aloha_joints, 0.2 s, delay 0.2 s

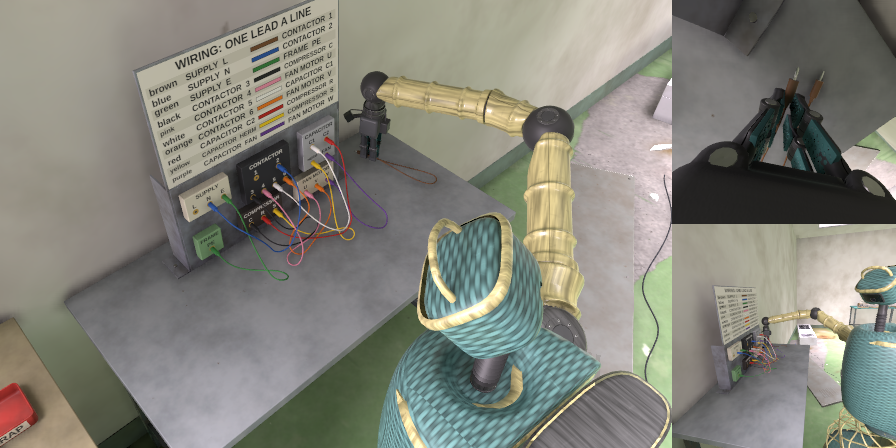R joints 117 50 56 77 -70 -79 -8, 865 -454 59, 3 2 -100, 49 -87 0, 10. Torso joints 457. Base. Camera -189 483 1193, 55 -42 -72, -61 -79 0
[2.040, 0.866, 0.973, 1.352, -1.221, -1.384, -0.139, 0.09, 0.457, 0.000, 0.000, 0.000]

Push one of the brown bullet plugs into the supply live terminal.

[2.192, 0.908, 0.993, 1.393, -1.199, -1.538, -0.097, 0.00, 0.458, 0.000, 0.000, 0.000]
